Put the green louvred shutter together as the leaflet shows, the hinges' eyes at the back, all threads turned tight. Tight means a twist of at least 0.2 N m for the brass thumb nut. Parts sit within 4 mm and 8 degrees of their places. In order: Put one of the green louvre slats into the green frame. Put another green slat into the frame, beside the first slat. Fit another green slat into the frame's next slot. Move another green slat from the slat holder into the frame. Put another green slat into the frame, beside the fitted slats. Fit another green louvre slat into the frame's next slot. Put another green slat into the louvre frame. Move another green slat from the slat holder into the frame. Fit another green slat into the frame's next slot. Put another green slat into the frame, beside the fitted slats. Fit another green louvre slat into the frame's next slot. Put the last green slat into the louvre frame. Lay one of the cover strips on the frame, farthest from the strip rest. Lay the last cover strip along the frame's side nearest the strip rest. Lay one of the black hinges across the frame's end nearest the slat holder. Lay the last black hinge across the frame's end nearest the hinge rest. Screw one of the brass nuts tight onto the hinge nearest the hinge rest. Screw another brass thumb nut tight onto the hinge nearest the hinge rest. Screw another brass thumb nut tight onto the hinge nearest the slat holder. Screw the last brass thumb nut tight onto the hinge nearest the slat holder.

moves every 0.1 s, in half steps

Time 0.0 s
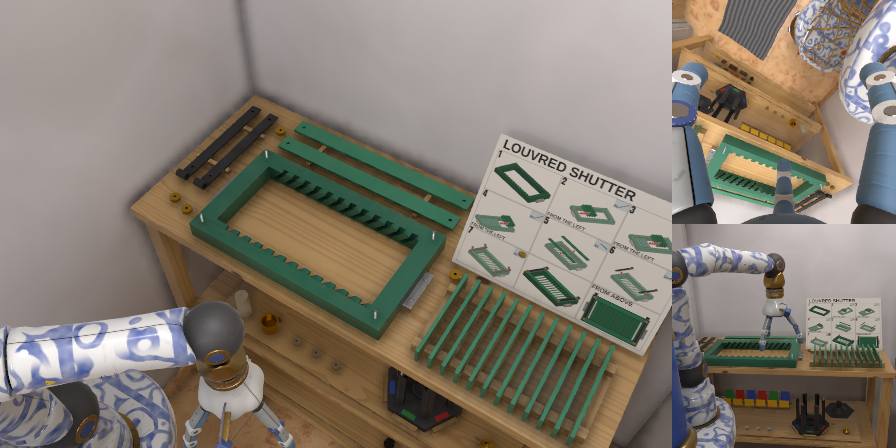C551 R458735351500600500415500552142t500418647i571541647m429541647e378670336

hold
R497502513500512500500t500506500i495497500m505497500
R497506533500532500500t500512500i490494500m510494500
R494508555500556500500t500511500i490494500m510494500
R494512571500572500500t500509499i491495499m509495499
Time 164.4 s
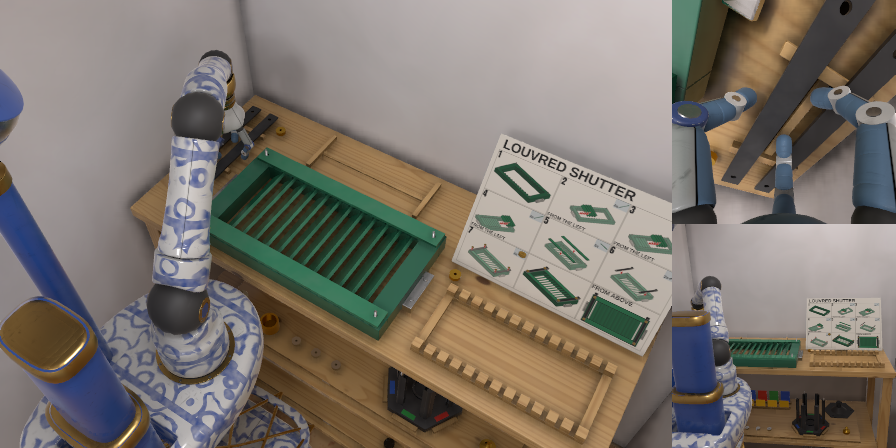C551 R430795551500600500418500557059t500462647i532518646m468519646e434702476

hold
hold
hold
Rt500509500i494497501m505497501
Rt500507501
Rt500507501i494497500m506497500
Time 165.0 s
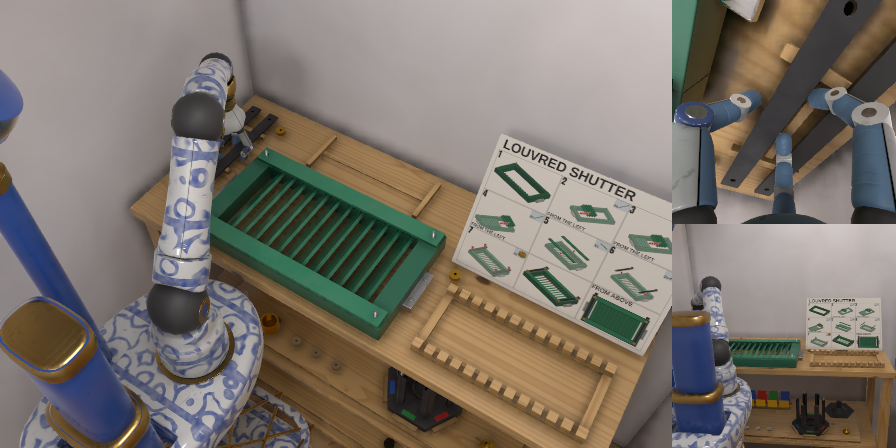C551 R430796551500600500418500557050t500469647i529517647m471517647e434702476

Rt500508500i494497499m506496499
Rt500509499m505497499
Rt500509499i496497499m505497499
Rt500510498i495495499m506496499
Rt500511498i494493499m506495499
Rt500512496i494492498m506493498
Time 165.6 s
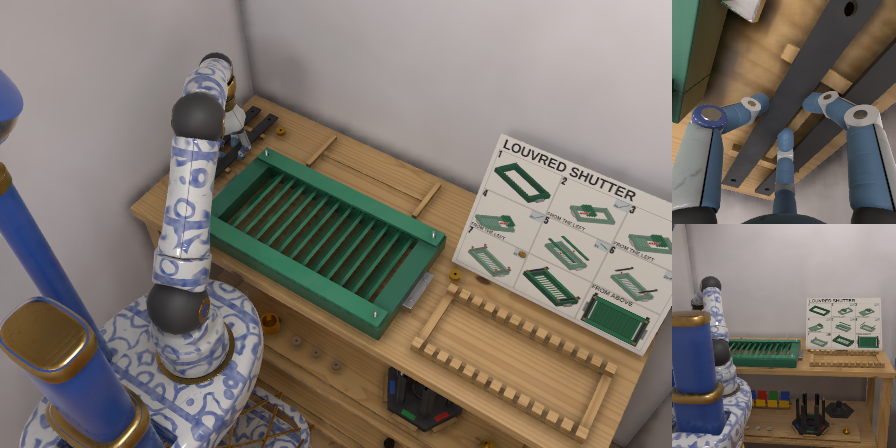C551 R430796551500600500418500557037t500476648i523515647m477515647e434702476

Rt500514495i494491497m505491498
Rt500517493i495490497m505490497
Ri496489497m504489497
R498496501
R500476500
R503452496
R515432486
R528424476500502500500
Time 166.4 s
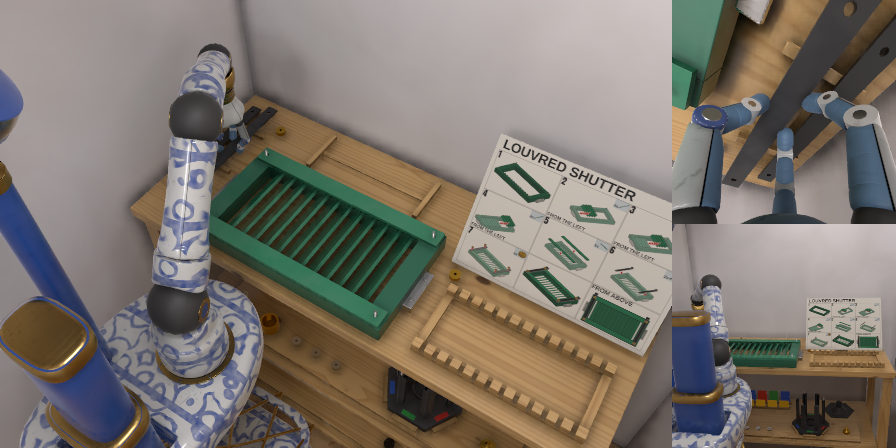C551 R431787550500600500418500557036t500476648i523515647m477515647e434699472

R543428465500506500500
R552440453500512500500
R566464437500522500500
R578484429497532499500
R582494424497538499500
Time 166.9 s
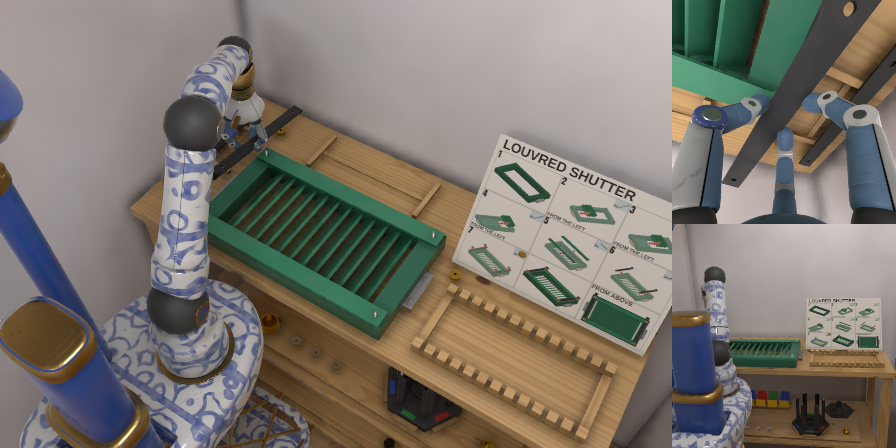C551 R446775536500600501428499569036t500476648i523515647m477515647e436689458

R582498424498538501500
R584498423500538500500
R584498423499538498500
R582498424497538499500
R582498424498540501500
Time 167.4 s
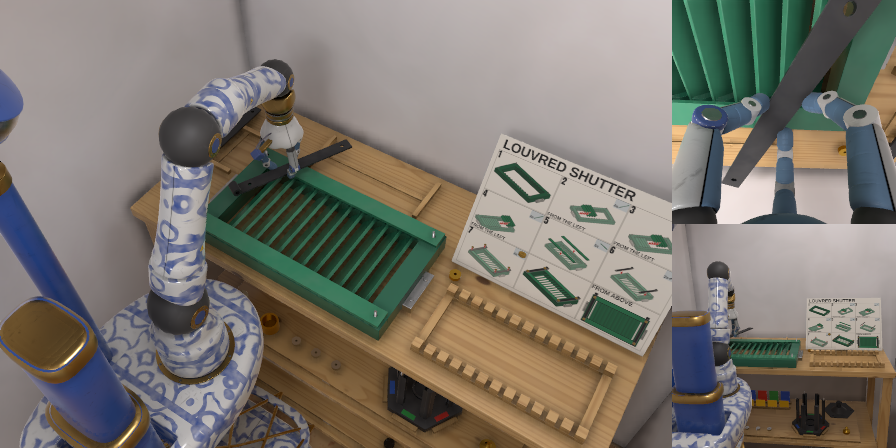C551 R468776516500600501456499590036t500476648i523515647m477515647e438684445

R584498423498542501500
R583498421499544498500
R582496424499550498500
R582498424497556499500
R582498424497562499500
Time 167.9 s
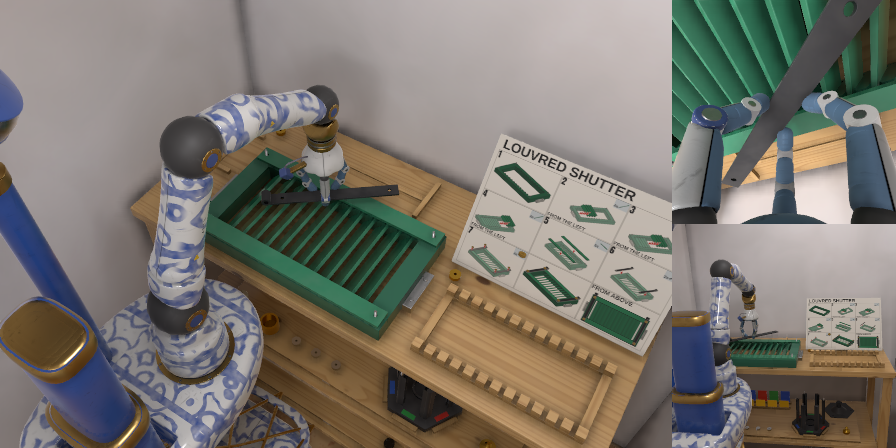C551 R490776495500600501499499600036t500476648i523515647m477515647e440682438

R581498425500566500500
R576498429500568500500
R572498434499568498500
R564498440497568499500
R558498446499568498500
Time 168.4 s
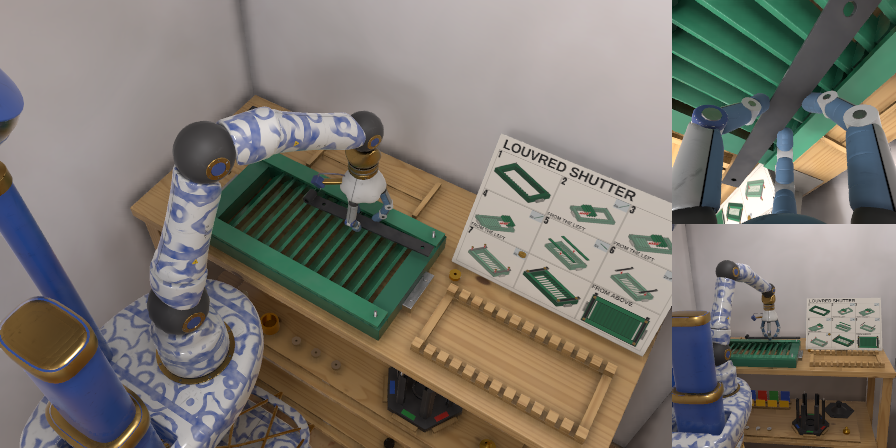C551 R509776477500600500557500582036t500476648i523515647m477515647e445683437

R552498453499568498500
R546498458500568500500
R540496464500570500500
R536498466500570500500
R535498468499568498500
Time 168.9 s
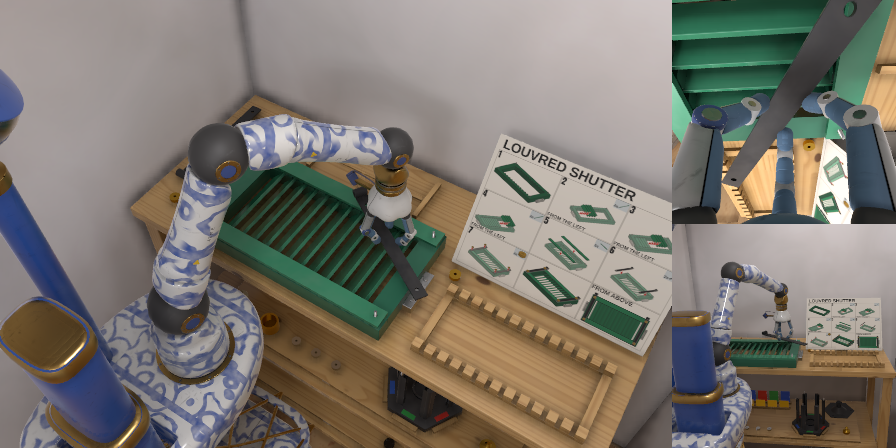C551 R521776466500600501595500532036t500476648i523515647m477515647e450685437

R534498469499568498500
R532498470500568500500
R530498471500568500500
R530498471500568500500
R528498472499566498500
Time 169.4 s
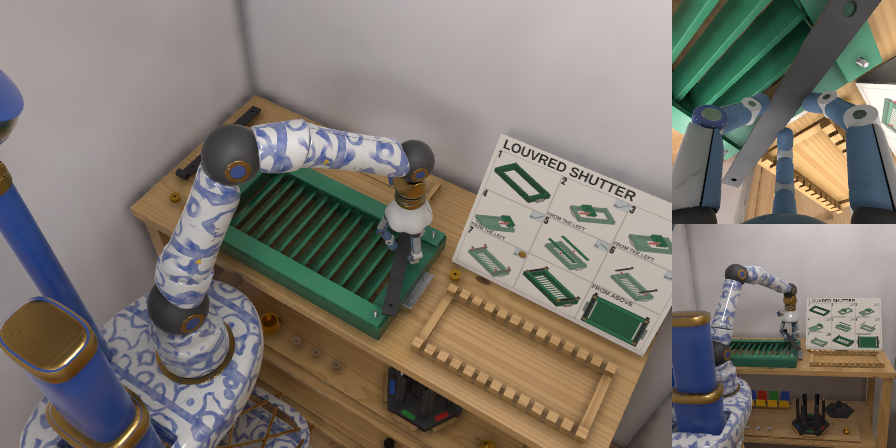C551 R530776458500600500595500470036t500476648i523515647m477515647e455688439

R522508477499554498500
R515514486500538500500
R508510494500520500500
hold
R500498500
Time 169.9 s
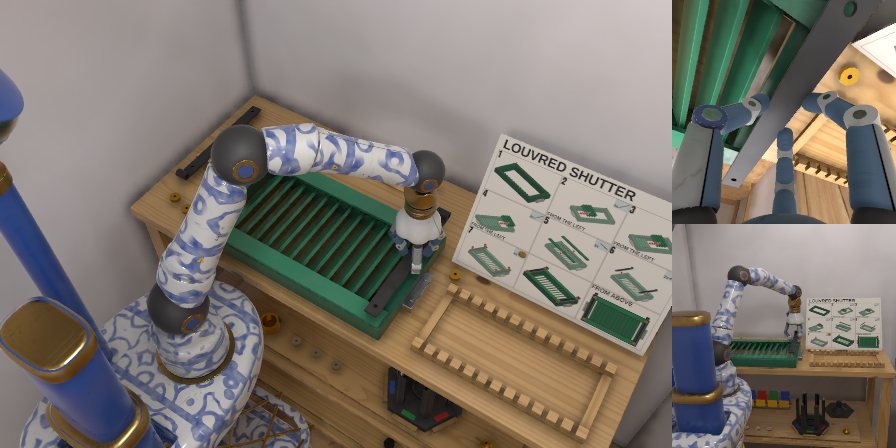C551 R533778455500600500582500442036t500476648i523515647m477515647e457690441

hold
hold
R499500498501500497500
R498504496504500494500
R498506496
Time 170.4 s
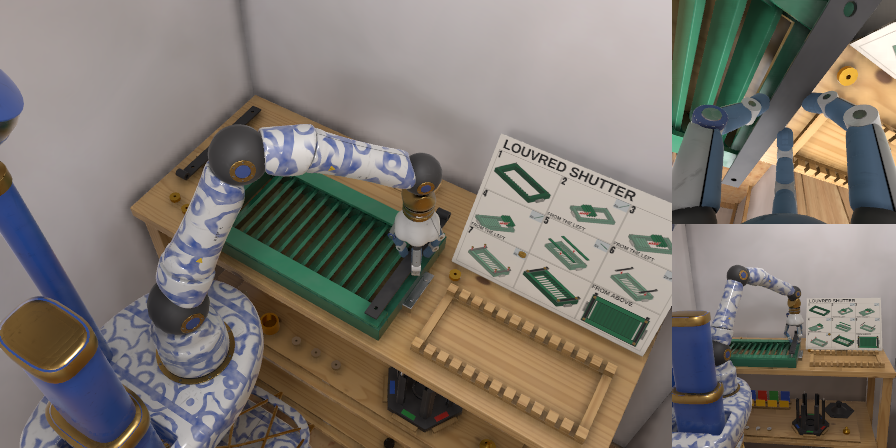C551 R533779454503600502582499442036t500476648i523515647m477515647e456689440

R499506498
R500506500
R500504500
R500504500
R500504500
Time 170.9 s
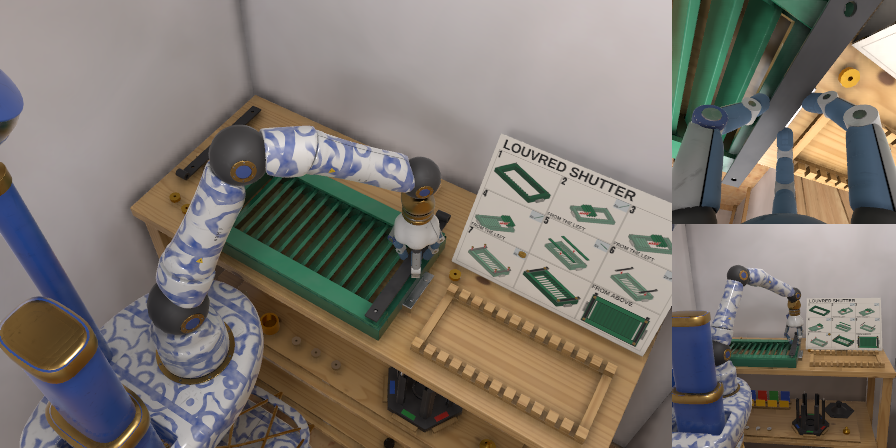C551 R533781454503600502582499443036t500476648i523515647m477515647e457689440

R498504501
R498504501
R498504501
R498504501
R498506501
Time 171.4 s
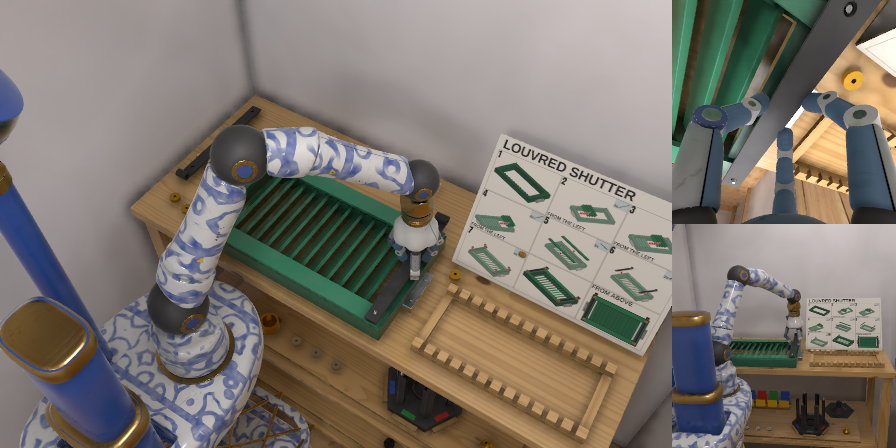C551 R533783454503600502582499443036t500476648i523515647m477515647e457689441

R500506500
hold
hold
hold
R500504500496500500500
R500510500494500501500
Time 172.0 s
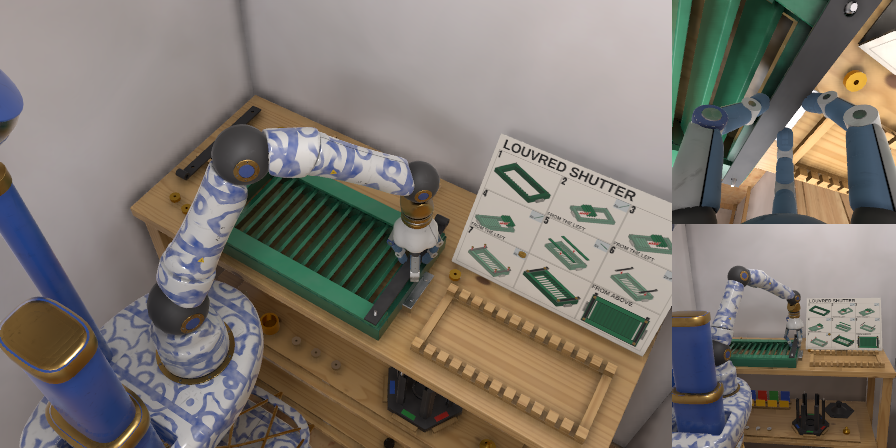C551 R533785454503600500582498443036t500476648i523515647m477515647e458690441

R498508501494500501500
hold
hold
R500498500
R500500500t500513495i496494498m504494498
Rt500504498i499497499m501497499
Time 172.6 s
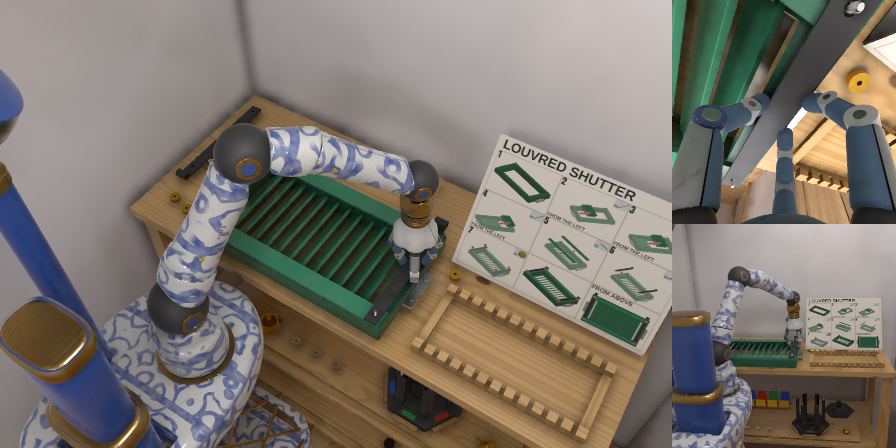C551 R533786454502600498582497443036t500476648i523515647m477515647e458691443

R502496499t500499500i501500500m499500500
R505480497t500499500i501500500m499500500
R507462496500498500500t500499500i502500500m498500500
R492448506500490500500t500498500i503501500m497501500
R472448524500476500500t500492499i506503500m494503500
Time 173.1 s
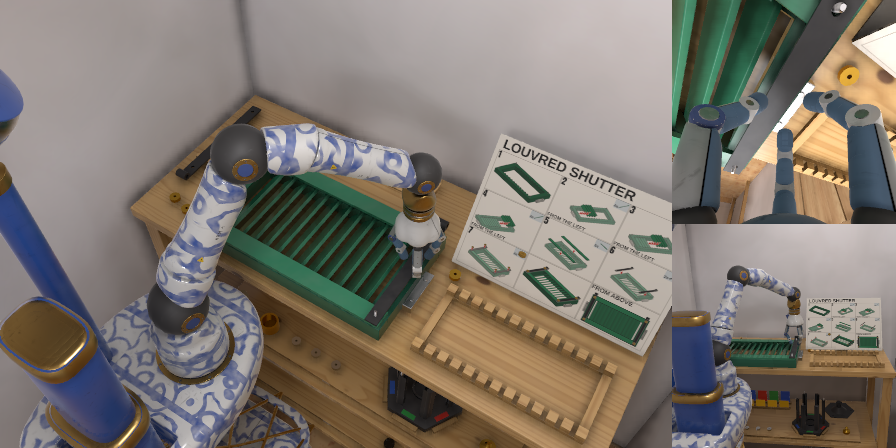C551 R533779454502600498583497445041t500473649i525516648m475516647e456689441

R443464547500458500500t500489498i509505499m490505499
R423486564501442502500t500490498i508504499
R413498572499436503500t500495499i504501499m496501499
R411500572499434503500i501500500
R411500572501434502500
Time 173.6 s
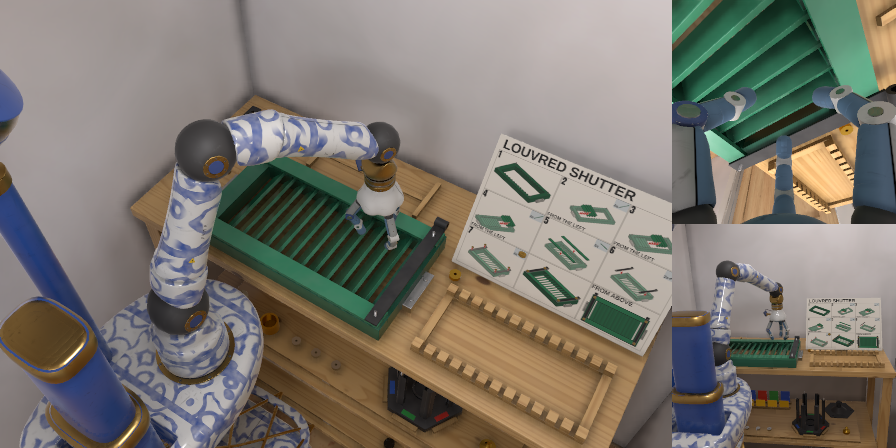C551 R514775471503600499600497492061t500462647i534519647m467519646e444683438

R411500572501434502500i499500500
R413500572501434502500
R413500572499434503500
R413500572499436503500
R413500572501436502500
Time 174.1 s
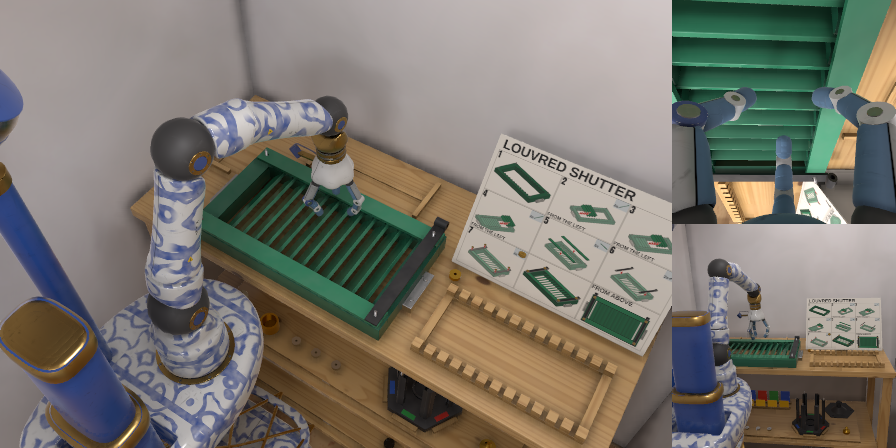C551 R491775490502600500586498550061t500462647i533519647m467519646e436681437

R413500572501434502500
R413500572501434502500
R412500574499434503500
R411500572499434503500
R413500572501434502500
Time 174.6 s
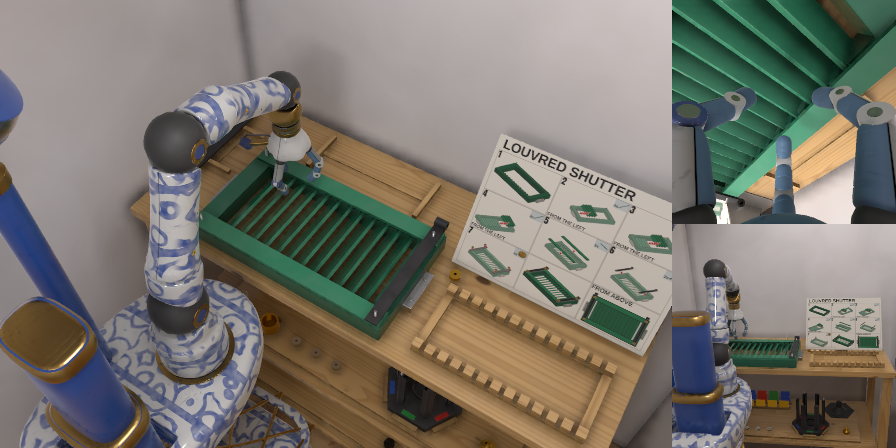C551 R468775509501600501542499591061t500462647i533519647m467519646e433682442

R413500572501434502500
R414500573500436500500
R414500573500436500500
R413500572501434502500
R411500572501434502500
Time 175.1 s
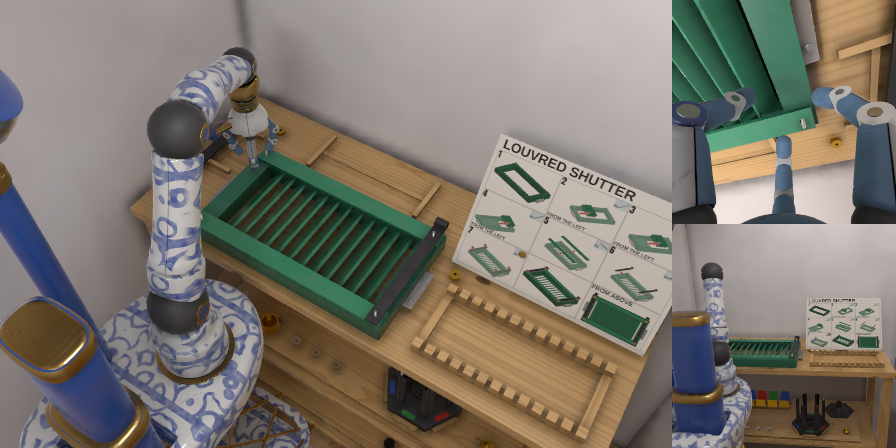C551 R445775529500600500482500598061t500462647i533519647m467519646e432686453

R411502572500434500500
R413502572500436500500
R413500572501436502500
R417504570503436501500
R429524559503446501500
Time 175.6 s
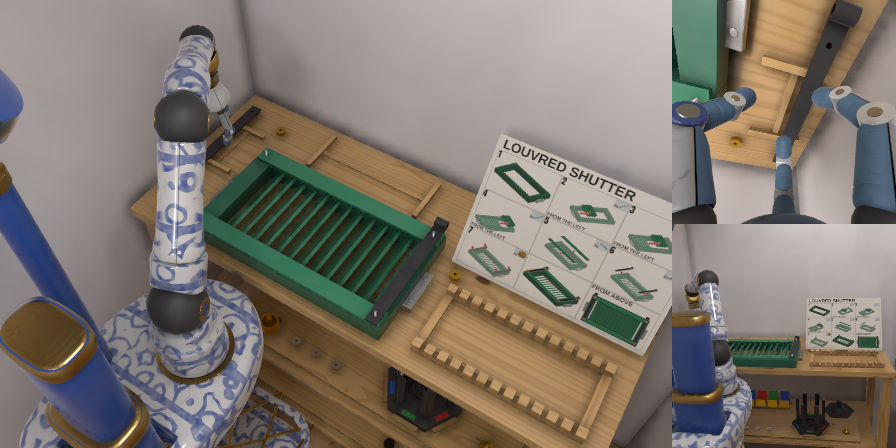C551 R422775548500600500430500571061t500462647i533519647m467519646e429695469

R448544543502462499500
R472556524500480500500
R490554507
R500532500
R502510499503500501500
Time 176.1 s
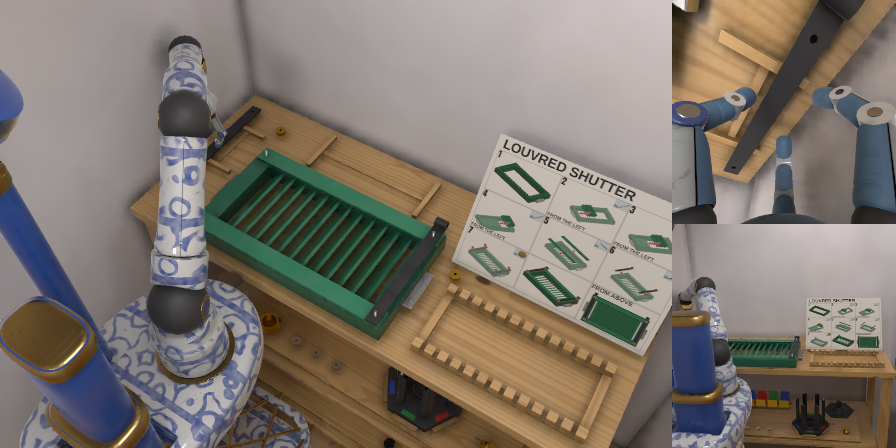C551 R415787554500600499418501557061t500462647i533519647m467519646e428702477

hold
hold
R507510510
R515520521
R520528526
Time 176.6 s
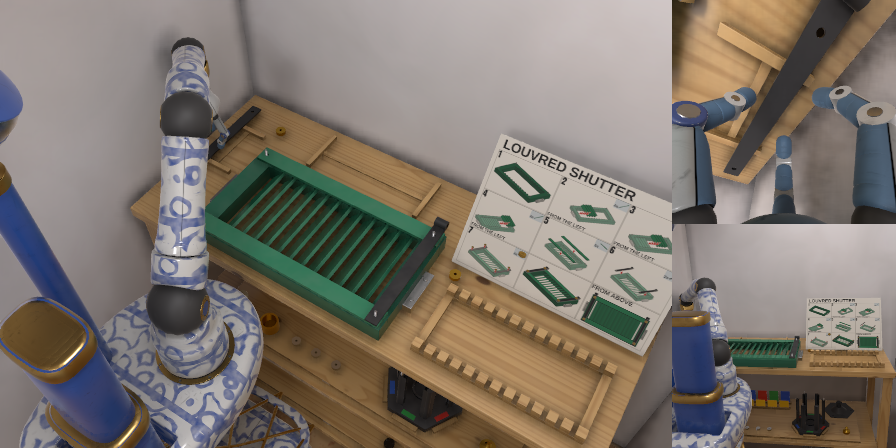C551 R416789556500600500418500557061t500462647i533519647m467519646e428704479

R515528521500502500500
R508526512
R503524505
R500514500
hold
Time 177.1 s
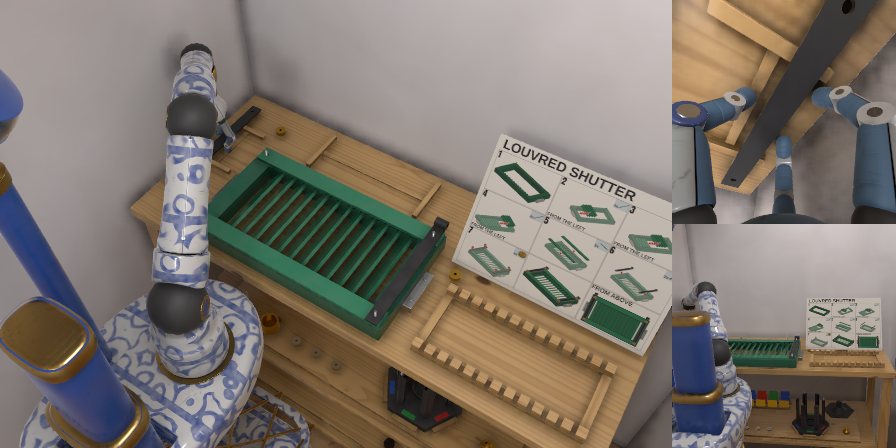C551 R418796559500600500418500558061t500462647i533519647m467519646e429708483

R500500500
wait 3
R502500499
hold
R500500500
hold
hold
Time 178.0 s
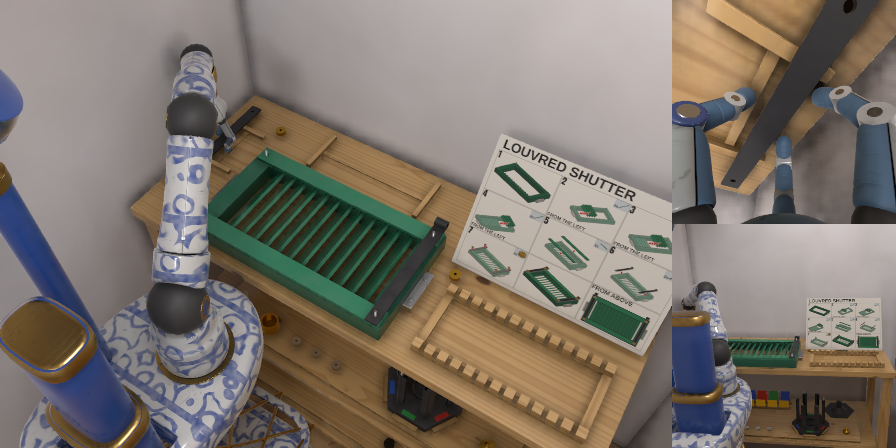C551 R418796559500600500418500558061t500462647i533519647m467519646e429708483

Rt500509500i494496500m505497500
Rt500506502m505497501
Rt500506502m505497501
Rt500508500i494497500m506497500
Rt500510499i495497500m506497500
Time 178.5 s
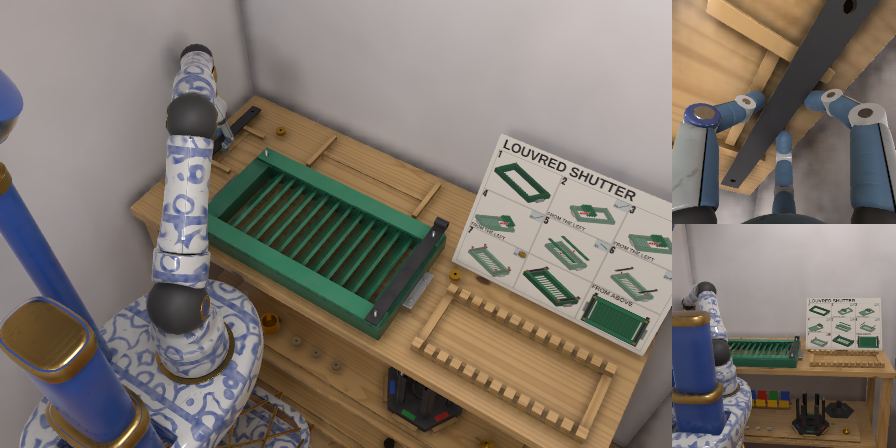C551 R418796559500600500418500558045t500471648i527516647m472516647e429708483

Rt500511499
Rt500511498i497497500m505497499
Rt500512496i496496499m506495498
Rt500515494i495493498m507492497
Rt500516493i494491497m506490497
Rt500516493i494490497m505488497
Rt500517492i494488496
R500496500
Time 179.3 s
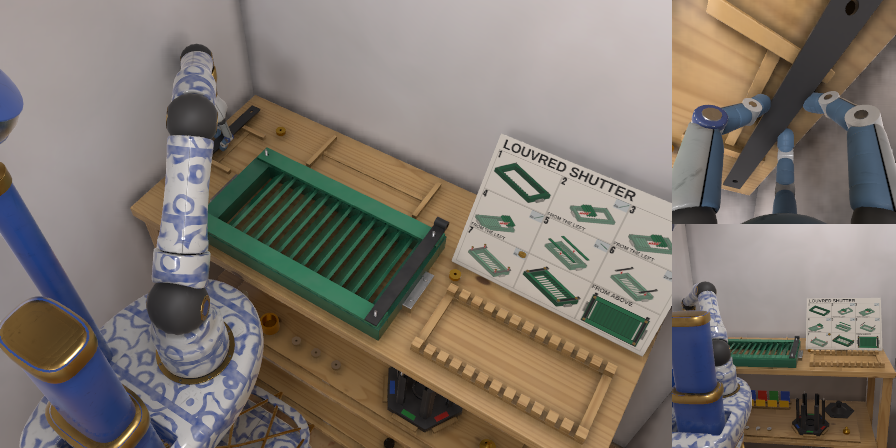C551 R418796559500600500418500558037t500477648i524515647m476516647e429708483

R501476497
R504454494
R511436481
R518430466
R526432451500506500500
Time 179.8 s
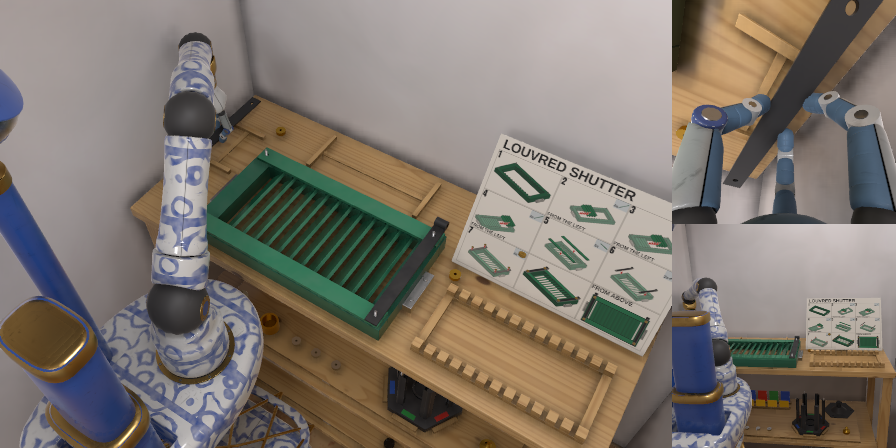C551 R420785555500600500418500558037t500477648i523515647m476516647e430702477

R530438444500516500500
R533456445500536500500
R532476448498556501500
R527490452498566501500
R523496457497568499500
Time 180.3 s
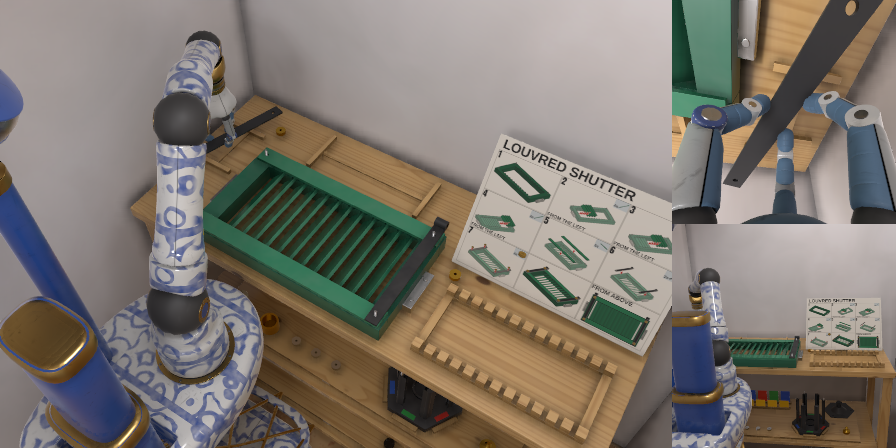C551 R428775542500600501445499583037t500477648i523515647m476516647e430691463

R521498462497566499500
R520498465498566501500
R518498466500566500500
R518498469500568500500
R517498471498568501500
